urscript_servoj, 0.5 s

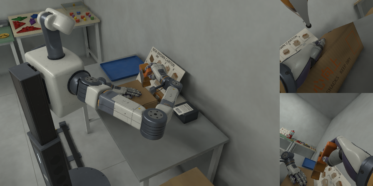R joints 72 82 -82 111 8 47 81, 457 -205 405, 16 83 -54, 22 50 84, 16, tips 11 29 124, 21 59 126, 2 60 125, -10 44 56, -22 42 51. L joints 8 24 -38 106 41 -34 -16, 475 -3 67, 26 -37 -89, -58 67 -45, 28, tips 50 -105 74, 27 -144 97, 4 -153 102, -18 -145 97, -40 -123 85. Torso joints 744. Base. Camera -411 -1052 1154, 56 58 -59, 73 -69 0
servoj([1.2571, 1.4345, -1.4279, 1.9398, 0.1344, 0.8254, 1.4085]) # right
rq_move(213) # right
set_thumb([0.011, 0.029, 0.124]) # right
set_index([0.021, 0.059, 0.126]) # right
set_middle([0.002, 0.060, 0.125]) # right
set_ring([-0.010, 0.044, 0.056]) # right
set_little([-0.022, 0.042, 0.051]) # right
servoj([0.1390, 0.4232, -0.6646, 1.8492, 0.7101, -0.5953, -0.2751]) # left
rq_move(180) # left
set_thumb([0.050, -0.105, 0.074]) # left
set_index([0.027, -0.144, 0.097]) # left
set_middle([0.004, -0.153, 0.102]) # left
set_ring([-0.018, -0.145, 0.097]) # left
set_little([-0.040, -0.123, 0.085]) # left
set_torso([0.744])
set_base([0.000, 0.000, 0.0000])

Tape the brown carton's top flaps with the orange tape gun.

servoj([1.7199, 1.1225, -1.6061, 1.9733, -0.4331, 0.5207, 2.1758]) # right
rq_move(253) # right
set_thumb([0.020, 0.072, 0.102]) # right
set_index([0.019, 0.036, 0.116]) # right
set_middle([0.005, 0.041, 0.115]) # right
set_ring([-0.010, 0.044, 0.055]) # right
servoj([0.1508, 0.4174, -0.6755, 1.8198, 0.7105, -0.6384, -0.2666]) # left
rq_move(186) # left
set_thumb([0.048, -0.105, 0.075]) # left
set_index([0.026, -0.144, 0.096]) # left
set_middle([0.004, -0.148, 0.108]) # left
set_ring([-0.015, -0.134, 0.108]) # left
set_little([-0.039, -0.121, 0.088]) # left
set_base([0.000, 0.000, -0.0002])
